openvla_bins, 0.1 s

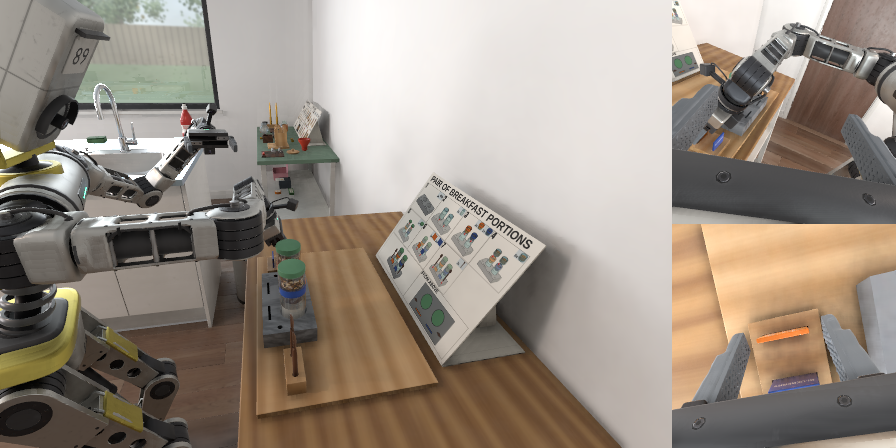R -134 81 928, 40 78 48, 21 44 -88, 65. L -349 -217 943, 44 47 -77, -89 11 -44, 110. Base. Camera 544, 2 -90 -44

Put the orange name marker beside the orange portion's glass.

128 128 129 128 128 128 150 128 128 128 128 128 128 255 128 128 128
